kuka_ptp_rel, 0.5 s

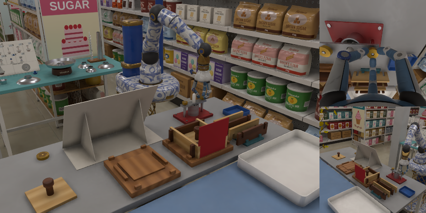R joints 24 30 39 104 -22 54 -38, 508 54 111, 0 2 -100, 45 89 2, 23, tips 0 -19 146, 17 10 146, -17 10 146. Torso joints 507. Base. Camera 1604 -944 700, -76 50 -41, 55 83 -1

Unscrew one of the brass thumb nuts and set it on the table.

PTP_REL {A1 9.52, A2 5.63, A3 14.14, A4 -0.23, A5 -10.38, A6 3.86, A7 -56.15}
GRIP(0.3)
